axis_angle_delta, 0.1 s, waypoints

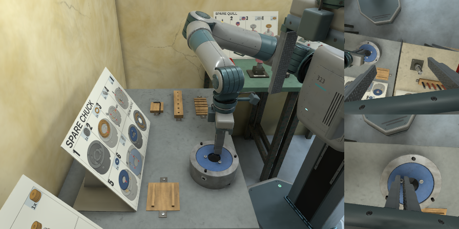R 519 -25 80, 0 1 -100, 40 92 0, 8. L 527 221 414, 0 0 -100, 0 100 0, 128. Base. Camera 846 473 648, -25 -76 -59, -95 32 0

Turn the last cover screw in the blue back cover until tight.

right position: 0.1 -0.2 0.0; rotation: -0.01 0.01 -1.00 40.0; gripper: 0.0
left position: 0.0 0.0 0.0; rotation: 0.63 -0.77 0.10 0.1
base: 0.0 0.0 0.0
